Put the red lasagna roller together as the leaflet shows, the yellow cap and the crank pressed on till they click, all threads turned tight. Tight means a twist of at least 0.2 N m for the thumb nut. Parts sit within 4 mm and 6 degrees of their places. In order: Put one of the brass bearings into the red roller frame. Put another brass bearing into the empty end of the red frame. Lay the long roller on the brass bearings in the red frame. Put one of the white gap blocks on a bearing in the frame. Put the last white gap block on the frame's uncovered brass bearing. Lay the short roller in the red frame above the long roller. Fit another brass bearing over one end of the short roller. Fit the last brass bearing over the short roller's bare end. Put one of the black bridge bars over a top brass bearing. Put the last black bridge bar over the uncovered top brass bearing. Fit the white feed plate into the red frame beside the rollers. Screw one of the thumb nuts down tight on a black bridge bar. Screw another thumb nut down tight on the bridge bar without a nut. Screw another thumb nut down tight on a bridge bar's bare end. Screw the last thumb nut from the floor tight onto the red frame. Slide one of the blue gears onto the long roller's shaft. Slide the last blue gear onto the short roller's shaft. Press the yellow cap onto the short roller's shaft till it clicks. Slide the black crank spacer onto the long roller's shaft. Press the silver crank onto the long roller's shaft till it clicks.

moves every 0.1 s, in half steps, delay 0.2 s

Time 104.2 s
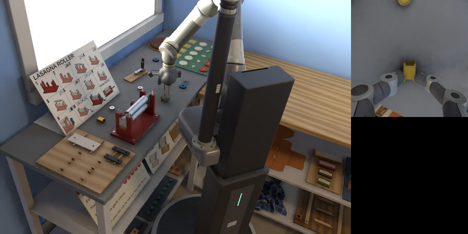C538 R504746608500600500488500599014t500480675i530618662m500517677r470618662e557600576

Ri500492505r500492505
Ri500492505r500492505
R500496500i500492505r500492505
R500482500i500492505r500492505
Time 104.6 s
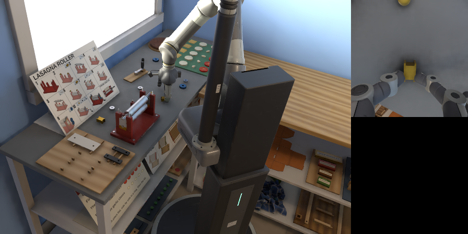C538 R504746608500600500488500599014t500480675i530607670m500518678r470607670e557600576

R498466498r500492504
R491450484502508500500
R482436468502518500500
R473420453500526500500r500497501
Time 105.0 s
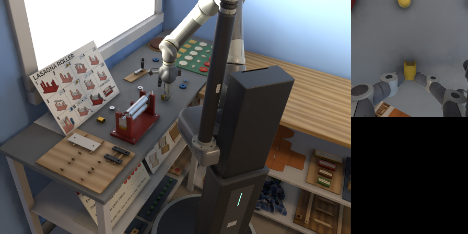C538 R503739606500600501491499600014t500480675i530600675m500518678r470597675e558596570

R467408446500530500500
R466404441500532500500
R464406437500534500500
R457418432500534500500
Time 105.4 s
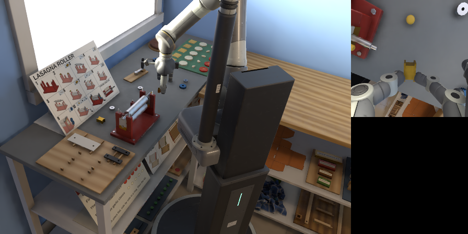C538 R497720595500600502513498599014t500480675i530599675m500518678r470595676e557585550

R453436424500534500500
R452468420500532500500
R456498427500528500500
R471522453500516502500
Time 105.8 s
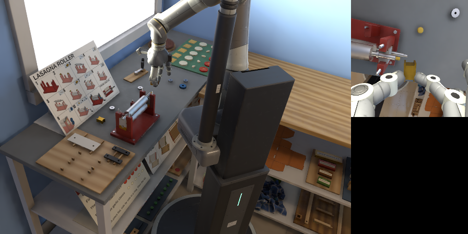C538 R488706581500600504535496593014t500480675i530599675m500518678r470595676e555581532

R488532481
R497522495
hold
R500500498500500500500
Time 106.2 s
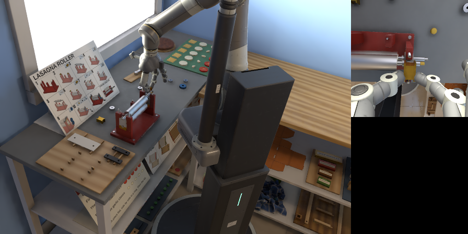C538 R483711572500600504545496589014t500480675i530599675m500518678r470595676e553582535

hold
hold
R502500502
R502502502503500503500
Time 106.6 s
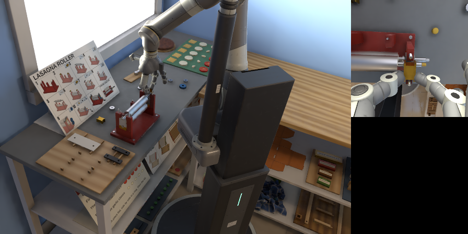C538 R483711572500600504545496589014t500480675i530599675m500518678r470595676e553582535

R502504500
R500504500
R500506500e503504515
R500506500e503504515
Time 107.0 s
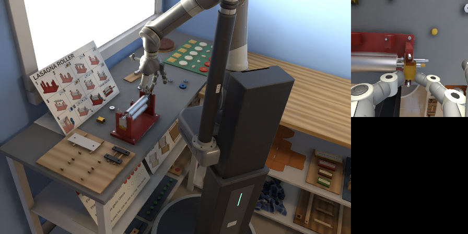C538 R483712572499600505545496589014t500480675i530599675m500518678r470595676e553582534

R502506500e498502508
R500506500e497502505
hold
hold
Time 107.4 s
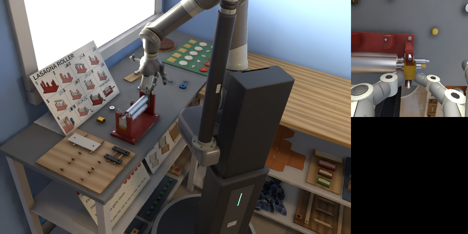C538 R483713572499600505545496589014t500480675i530599675m500518678r470595676e554582537

hold
R502504502
R502510502
hold
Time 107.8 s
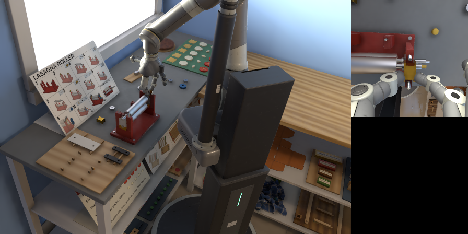C538 R483714572499600505545496589014t500480675i530599675m500517678r470595676e554582537

hold
Rt500517493m500473487
Rt500506498m500490497
Rt500499500m500501500
Rt500498500m500502500
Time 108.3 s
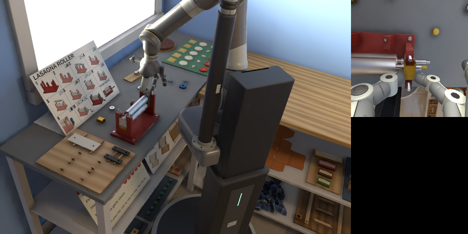C538 R483715572499600505545496589014t500480675i530599675m500518678r470595676e553582538

Rt500497500m500503499
Rt500496500m500503499
Rt500496500
Rt500496500
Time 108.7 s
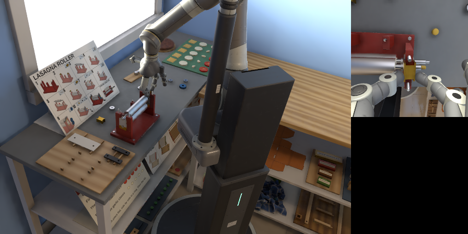C538 R483715572499600505545496589020t500478675i530599675m500521678r470595676e553582538

hold
R500500498t500496501
R501496496
R503494497
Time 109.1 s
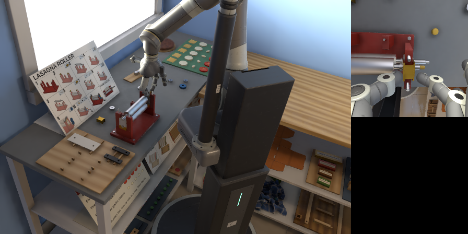C538 R483715572499600505545496589024t500476674i530599675m500523677r470595676e553582538

R503494497t500496501
R500496498
R500498500
Rt500498501
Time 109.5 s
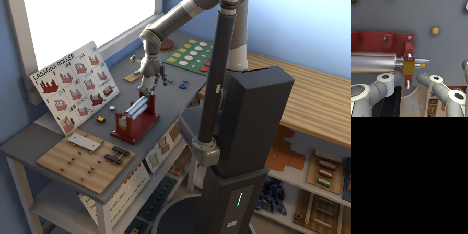C538 R484714572499600505545496589026t500474675i530599675m500523677r470595676e554582536

hold
R500496500t500495501i500507496m500503500r500509496
R500482500t500494501i500514491m500504500r500517491
R494466499t500496501i500514491m500503501r500517490
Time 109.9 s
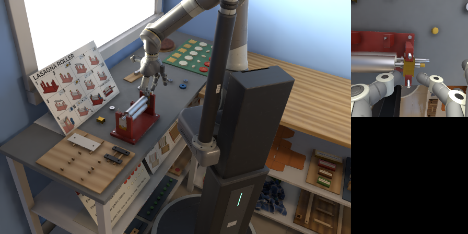C538 R484713572499600505545496589028t500472675i530601674m500523677r470596675e554582536

R469462491t500500501i500514490r500516489
R438468485498500498500t500502500i500513490r500514489
R410484479497500497500i500510492r500511492
R395500475r500507495
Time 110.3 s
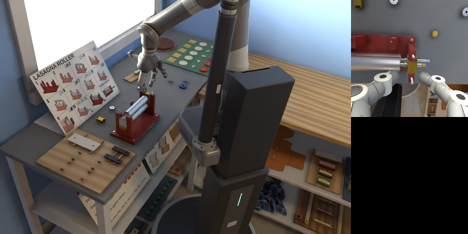C538 R474705569500600505545496589033t500470676i530621661m500527678r470620661e553582535

R395526473498500502500
R402550473498500502500i500501499
R411566477498500502500
R415572478498500502500r500501499
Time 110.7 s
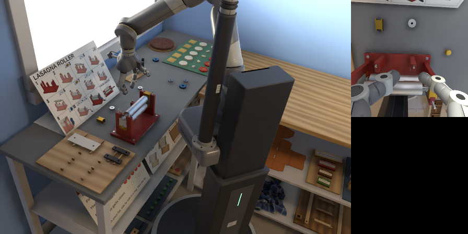C538 R454711564501600503545497589033t500471676i530624657m500527678r470624658e538591554

R415574478e413564545
R417574478498500502500r500502498
R424570482i500502498
R434562484499500504500
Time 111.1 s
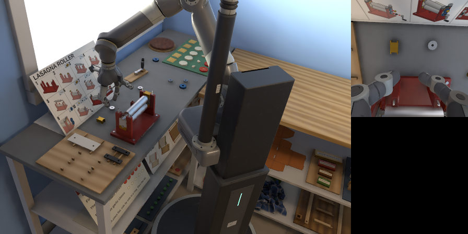C538 R435727559502600501545499589033t500471676i530623658m500527678r470623659e517605564

R457550489
R482538496
R496520501
hold
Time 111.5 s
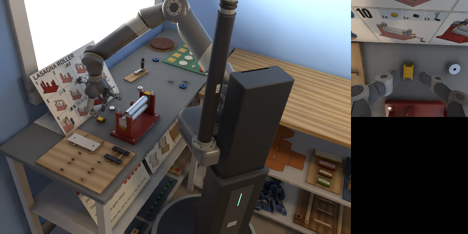C538 R425740556501600500545499589033t500471676i530623659m500527678r470623659e506615565

hold
hold
R500514500
R500528500
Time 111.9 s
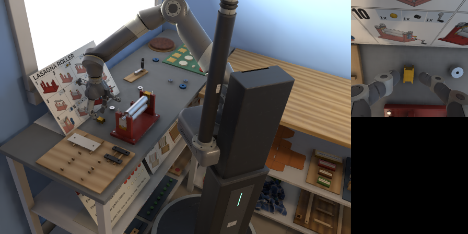C538 R425740556500600500545500589033t500471676i530623659m500527678r470623659e506615565

R500530500
R500524500
hold
R502502500
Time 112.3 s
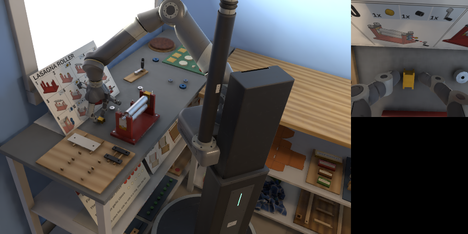C538 R425746556500600500545500589033t500471676i530623659m500527678r470623659e504618566

hold
hold
R500500500t500505500i500502498m500495500r500502498
Rt500506500m500494500
Rt500506500m500494500
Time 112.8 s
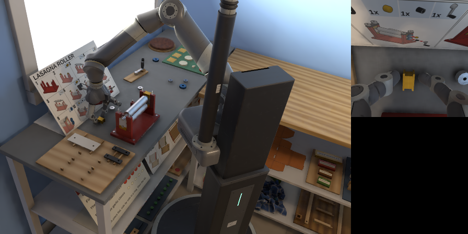C538 R425746556500600500545500589031t500471676i530623659m500526678r470623659e504618566

Rt500506500m500494500
Rt500506500m500494500
Rt500503500m500494500
Rt500505498i500502498m500492497r500502498
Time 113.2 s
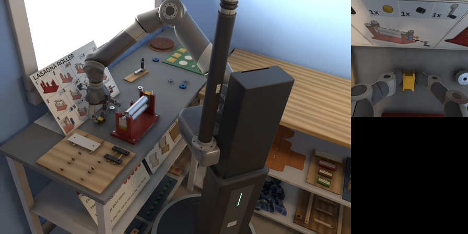C538 R425746556500600500545500589019t500477676i530622660m500519679r470622660e504618566

Rt500514494i500499501m500479490r500499501
Rt500522490i500495504m500467483r500495504
Rt500523489i500492506m500465481r500492506
Rt500524489i500492506m500465481r500492506
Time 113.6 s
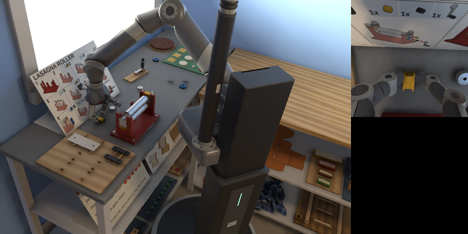C538 R425746556500600500545500589015t500479676i530620661m500517678r470620661e504618566

Rt500523490i500492506r500492506
Ri500492505m500464481r500492505
Ri500493504r500493504
hold
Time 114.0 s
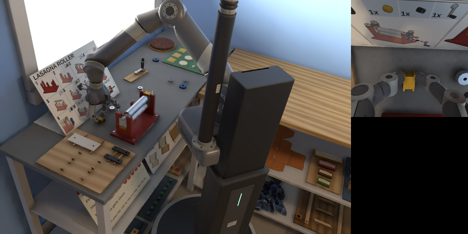C538 R425746556500600500545500589014t500480675i530609669m500517678r470609669e504618566

R500496500i500494503r500494503
R500482500i500493504r500493504
R502466498e516486501
R512452490i500495502r500495502
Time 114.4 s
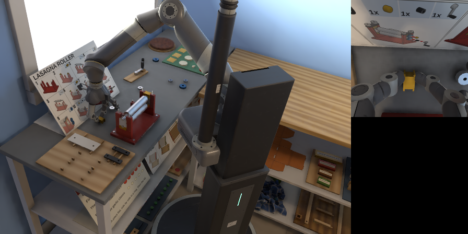C538 R425746556500600500545500589014t500480675i530603672m500517678r470603672e504617565

R522440482
R533422470500500498500
R541408464502498498500i500498501r500498501
R545402463502498498500
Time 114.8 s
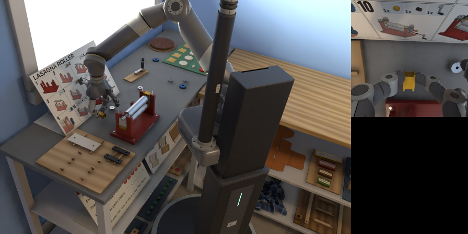C538 R428734553500600501545500589014t500480675i530596675m500517678r470596675e512608562

R545400463501500496500e560444460
R545400461501498496500e560448458
R548408459501498496500
R560436447501498496500
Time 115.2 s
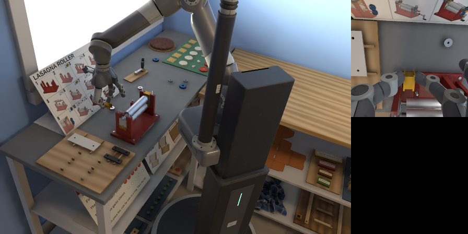C538 R438712545500600502545498589014t500480675i530595676m500517678r470595676e526594552

R571474437501498496500
R563516446
R543544462500500498500
R523552480
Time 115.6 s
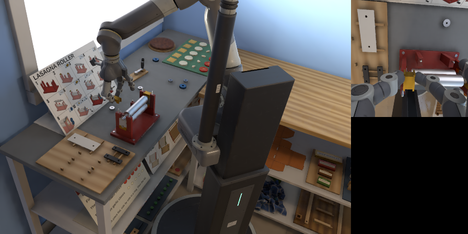C538 R453703532502600504543495590014t500480675i530595676m500517678r470595676e538586540

R510542492
R503522497
hold
R500498500
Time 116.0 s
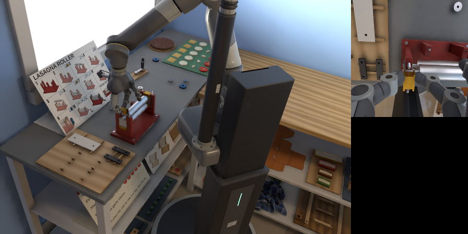C538 R456712529502600504543495590014t500480675i530595676m500517678r470595676e535587541

hold
hold
R500500500500500498500
R502502500500498498500
R500504500
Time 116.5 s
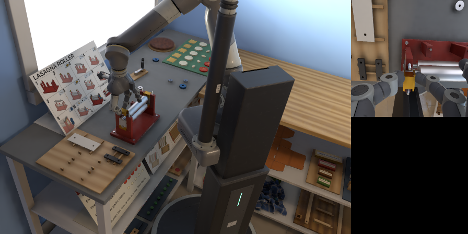C538 R456712529503600504543495590014t500480675i530595676m500517678r470595676e535587541

R500504500
R500506500
R502508500
R502506500
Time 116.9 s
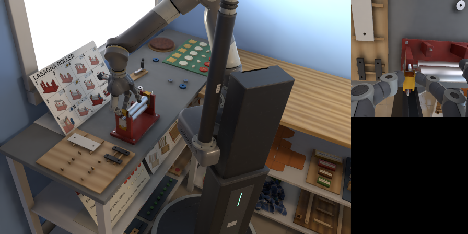C538 R456713529503600504542495590014t500480675i530595676m500517678r470595676e534588542

R500504500
hold
hold
hold
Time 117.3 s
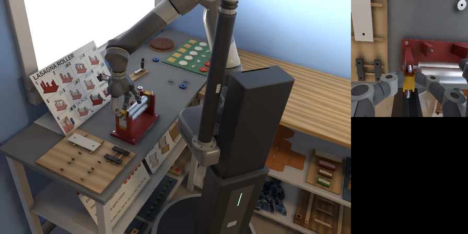C538 R456714529503600504542495590014t500480675i530595676m500517678r470595676e533588542

R500512498
R501520496e488510516
R501516496e491508512
hold
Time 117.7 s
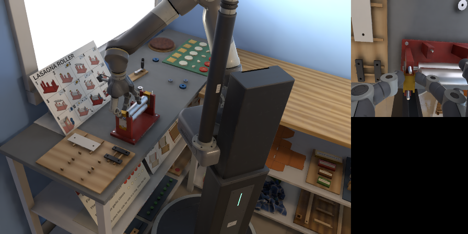C538 R456716529504600504543495590014t500480675i530595676m500517678r470595676e532589544

hold
hold
Rt500511496m500481492
Rt500501500m500499500
Rt500498500m500501500
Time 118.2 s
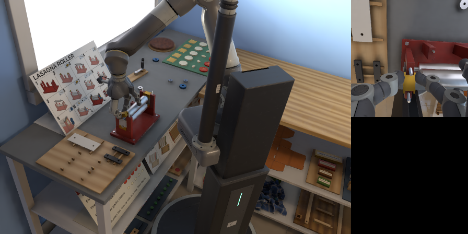C538 R456716529503600504543495590014t500480675i530595676m500518678r470595676e532589544

Rt500497500m500502500
R502502500t500496500m500503500
Rt500495500i500509496m500505500r500509496
Ri500517491m500506500r500517491
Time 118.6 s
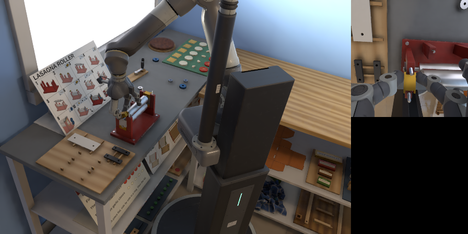C538 R456716529503600504542495590019t500477676i530595676m500520678r470595676e532589544

Rt500498500i500520488m500507500r500517490
Ri500518487m500507501r500515490
Ri500512490m500507501r500513490
Ri500509493m500507502r500511491
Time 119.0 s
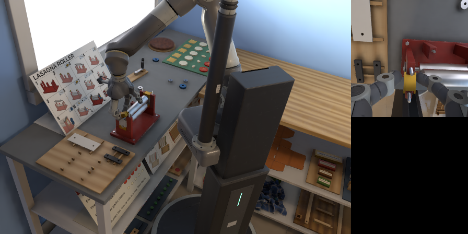C538 R456716529503600504542495590025t500474676i530615665m500522677r470613666e532589544

R500498502m500508502
R499494504i500503498
R499492506m500508502
Rr500501499
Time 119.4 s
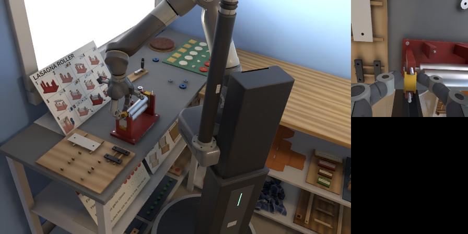C538 R456716529503600504542495590026t500474676i530624657m500523677r470624658e532589544

R499496504m500507502
hold
Rm500505502
Rm500504502
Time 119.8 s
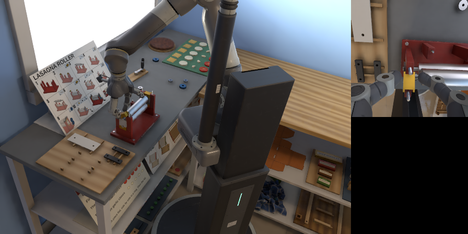C538 R456715529503600504542495590029t500474676i530625657m500526678r470624657e532589544

R502498500498500498500t500497500m500506502
R502494500495500495500m500507501
R500492502492502490500
R500490502489502483500
R502492500487502477500m500499499
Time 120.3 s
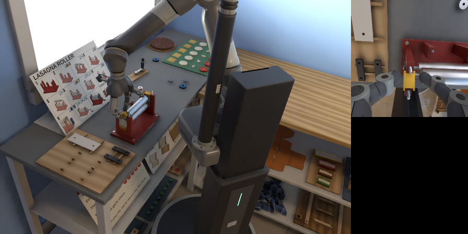C538 R456714529506600502542496590034t500472676i530625657m500529679r470624657e531590545

R504496501483502474500m500495499
R506500499484502472500
R507502497485500474500
R505504495487500477500
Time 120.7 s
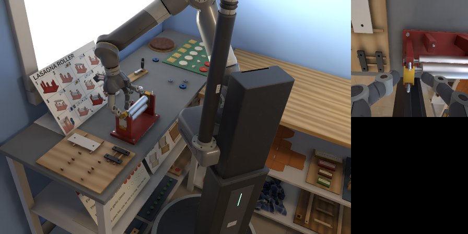C538 R457712529523597491544498590035t500471676i530625657m500530678r470624657e523596553

R505506497488502481500
R504506499491502486500m500499500
R504504501494500490500
R502502500497500495500
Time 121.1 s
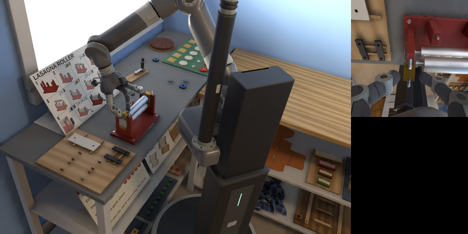C538 R458713528539590481544500590034t500471676i530625657m500528678r470624657e516603558

hold
hold
Rt500505500m500495500
hold
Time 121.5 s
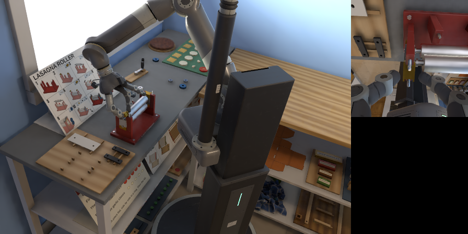C538 R459714528541589480544500590033t500471676i530625657m500527678r470624657e515604559

Rm500494500
Rt500505500m500494500
Rt500505500m500494500
Rm500494500
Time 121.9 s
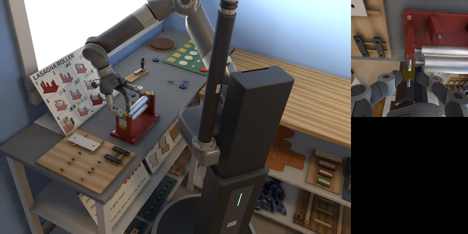C538 R459714528541589480544500590021t500476676i530625657m500521678r470624657e515604559

Rt500503499m500494498
Rt500512495i500497503m500481491r500495505
Rt500520491i500493506m500469484r500493506
Rt500523490i500492507m500466482r500493506
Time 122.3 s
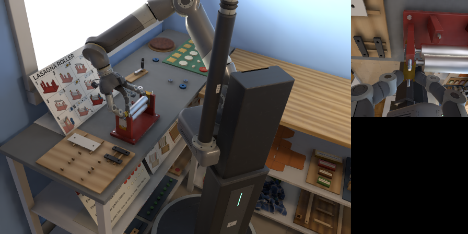C538 R459714528541589480544500590016t500478676i530624658m500517678r470624658e515604559

Ri500492506m500466482r500490508
Ri500492506r500494505
Ri500492506r500495503
Ri500492505
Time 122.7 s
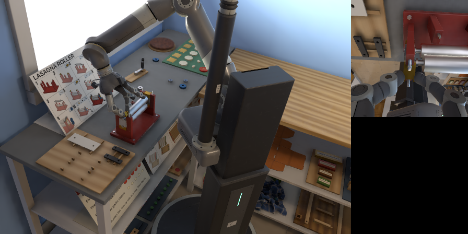C538 R459714528541589480544500590014t500479675i530613667m500517678r470611668e515604559

Ri500494504r500497502
R500498500r500494504
R500494500i500496502
R502490498502500502500i500497502r500497501
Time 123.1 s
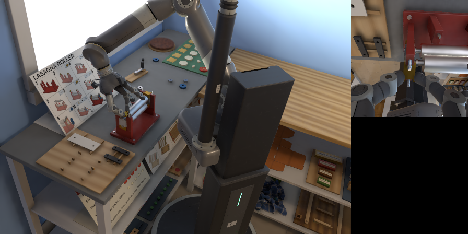C538 R459714528541589480544500590014t500479675i530607671m500517678r470607671e515604559

R504488499504500509500
R507488497511500517500i500497501r500499500
R509488496515500526500i500499500r500495502e556454469
R510492494516500530500
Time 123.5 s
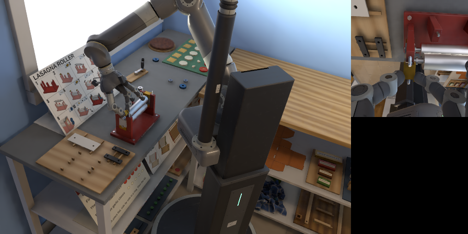C538 R459711528535592483544499590014t500479675i530603673m500517678r470603672e520599556

R509496498518500532500i500497502r500494503
R507498497518500532500
R507498495518500532500
R507500495518500530500i500499500r500498501
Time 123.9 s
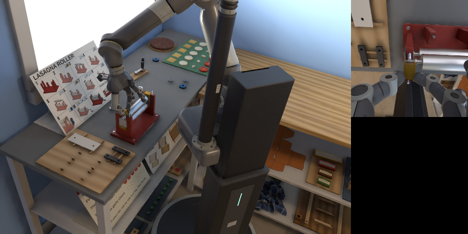C538 R460711528512599496544498590014t500479675i530600675m500517678r470597676e534589545

R507500497516498528500
R505500497511498523500
R504500499507500516500i500498500
R502500500504500509500
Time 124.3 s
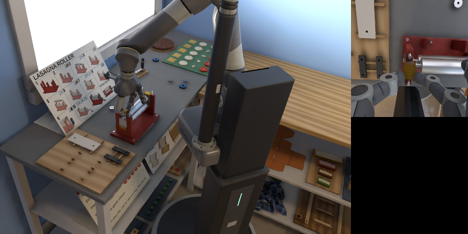C538 R461711527491599508544497590014t500479675i530599675m500517678r470595676e546582530

Ri500496501
hold
R500500500
hold
R500500500502502500500
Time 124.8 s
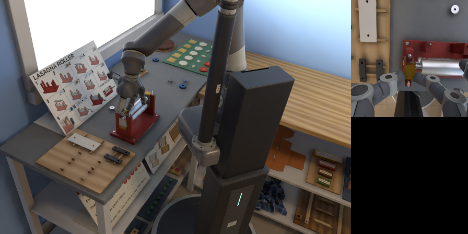C538 R461711527487599509544497590014t500479675i530594676m500517678r470595676e548582527

R500504500503502503500
R500506498503502503500
R500504498
R502504500
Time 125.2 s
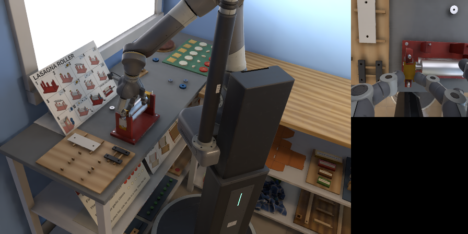C538 R461712527486598512546496589014t500479675i530594676m500517678r470595676e547582527

R502506500
R500506500
R500506500
R500504500
